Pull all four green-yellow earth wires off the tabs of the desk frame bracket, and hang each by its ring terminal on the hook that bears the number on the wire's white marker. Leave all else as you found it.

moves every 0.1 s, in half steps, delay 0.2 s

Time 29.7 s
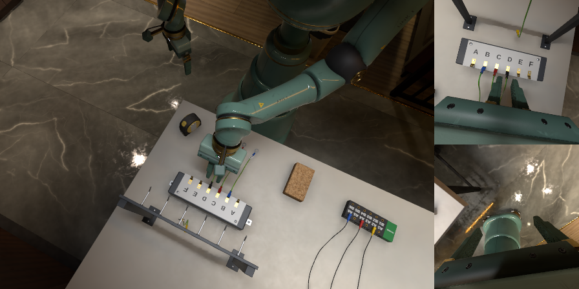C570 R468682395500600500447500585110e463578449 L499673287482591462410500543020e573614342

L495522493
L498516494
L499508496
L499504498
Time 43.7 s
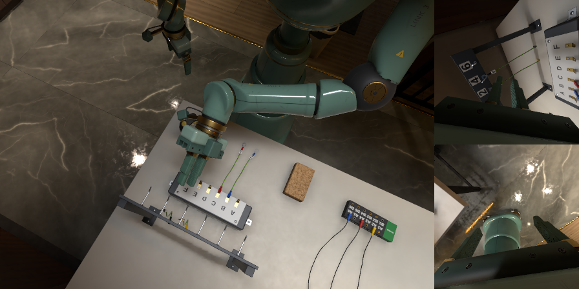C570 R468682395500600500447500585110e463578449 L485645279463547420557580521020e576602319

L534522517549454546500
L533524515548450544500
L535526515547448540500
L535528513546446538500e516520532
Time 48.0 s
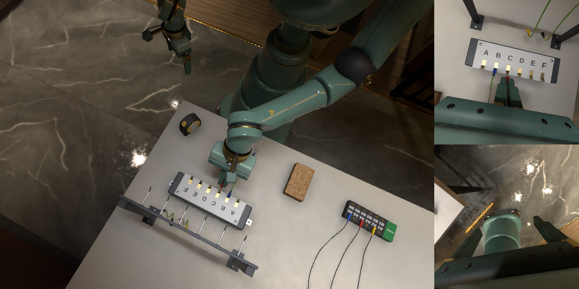C570 R468682396500600499447500585110e463578449 L506674285482591462410501543004e579615341

L499500498
hold
L494498496
L482498485
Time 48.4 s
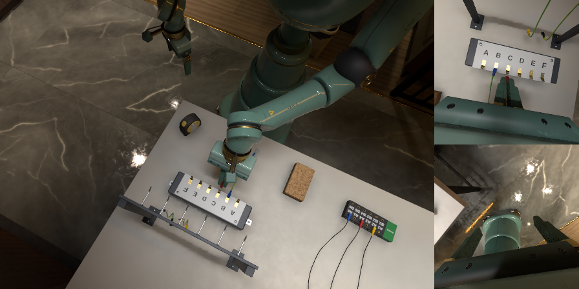C570 R468682395500600500447500585110e463578449 L506675285482591462410501543004e579615341

L471500474501498502500
L465504470
L471508474
L486514486
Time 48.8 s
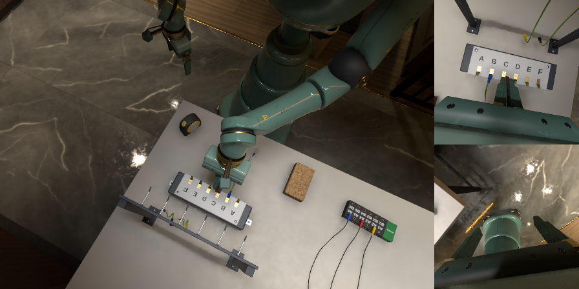C570 R468682395500600500447500585110e463578449 L499675279482591462409500542004e572611337

L496516495
L499510498498500501516
L499504498
hold
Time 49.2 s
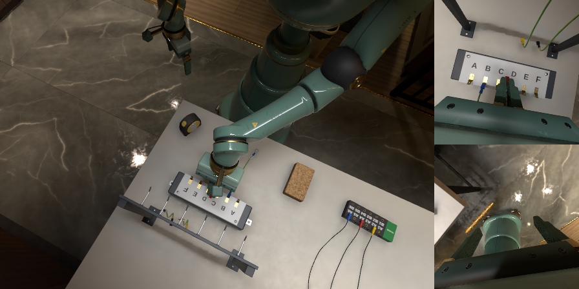C570 R468682395500600500447500585110e463578449 L498678278482591462409500542020e568609335

hold
hold
L505492509
L511478519502500499500
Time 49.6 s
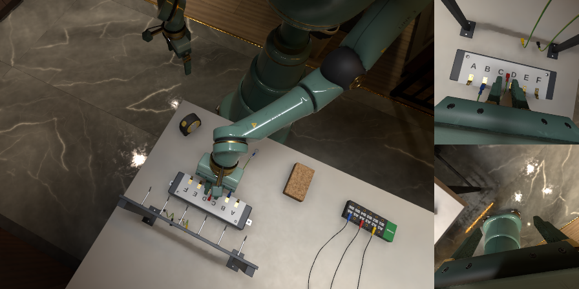C570 R468682395500600500447500585110e463578449 L498678278482591461409500542020e568609335

L523474538509500497500e530518519
L536478563520500490500e532522529
L553496585529500487500e526522542
L561520601536498482500e521520550
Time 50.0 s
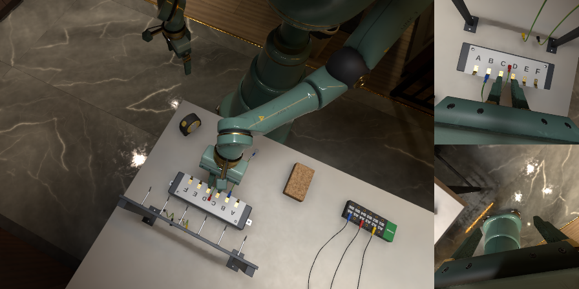C570 R468682395500600500447500585110e463578449 L503674286485594468409500542020e574613339

L560540597538498482500
L549552580534498483500
L534552558526498488500
L519542534512500493500
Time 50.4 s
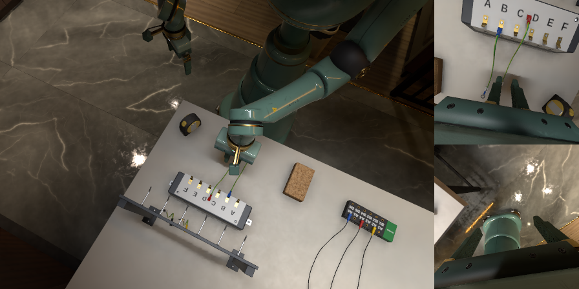C570 R468682395500600500447500585110e463578449 L516683307497600496409499541020e577616348

L511530517505500496500
L505518507
L503510501
hold
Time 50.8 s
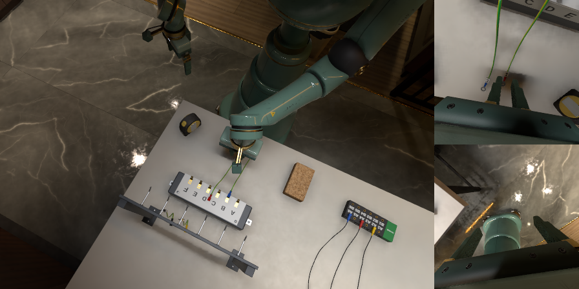C570 R468682395500600500447500585110e463578449 L518689311500600500409500541020e577617349

L501502502
hold
hold
L500500500500502500500
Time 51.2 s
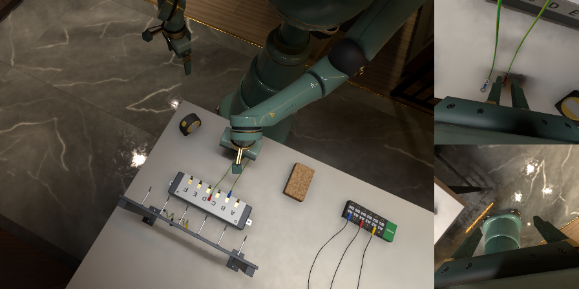C570 R468682395500600500447500585110e463578449 L518689311500600500409500541020e577617349

L499510498500510500500
L499522496502516499500
L499526498502514499500
L500524500501508502500
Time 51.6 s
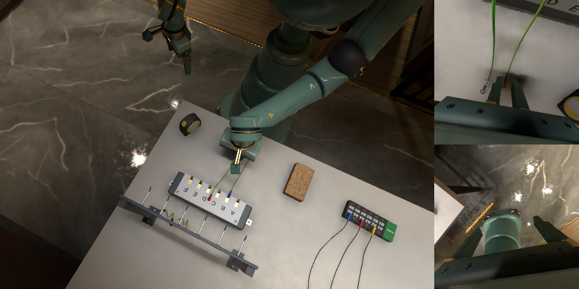C570 R468682395500600500447500585110e463578449 L517693310500600500412500548020e576616347

L500518500
L502510499
L500504500
L500502500500500500480
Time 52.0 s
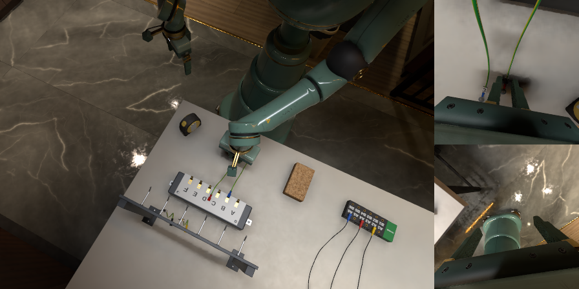C570 R468682395500600500447500585110e463578449 L518696310500600501414499550020e575615346

hold
hold
hold
L500496500498502501500
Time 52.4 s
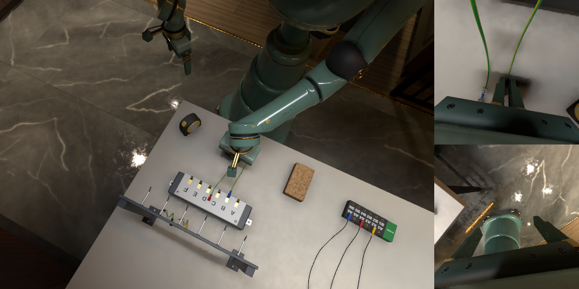C570 R468682395500600500447500585110e463578449 L517697310500600501414499550009e575615345

L501482497496508501500
L500466494491514503500
L497450486482528504500
L497438480476540505500
L497434475470554505500
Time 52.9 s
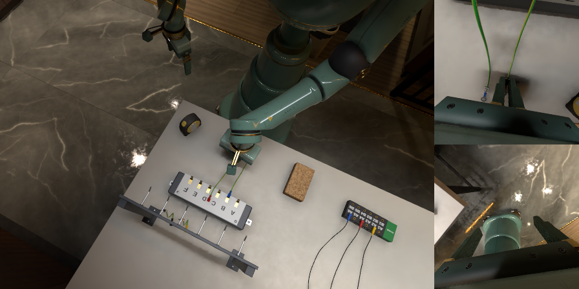C570 R468682395500600500447500585110e463578449 L517689308497600493421502561009e580617347

L493432470463564503500
L494432466457570499500e554494461
L492432462453570494500e551486449
L490434461452568490500
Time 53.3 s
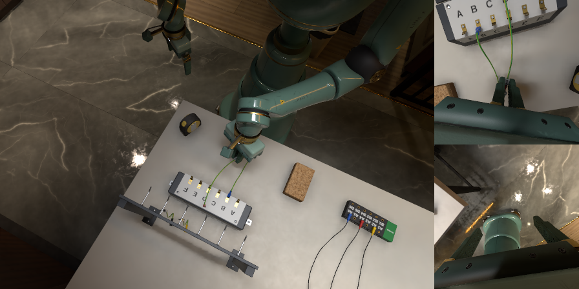C570 R468682395500600500447500585110e463578449 L516675302487594470455522587009e592617343

L489434459449566485500
L490436457448562481500
L490436457447558477500
L490438455443556472500
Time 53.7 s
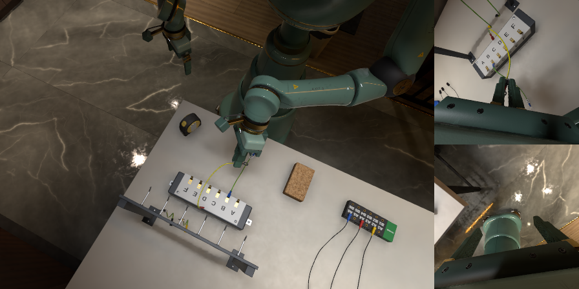C570 R468682395500600500447500585110e463578449 L514662295476582448498553585009e600612331

L489440453441552468500
L488440451441546467500
L488440449439542463500
L489444448438536459500
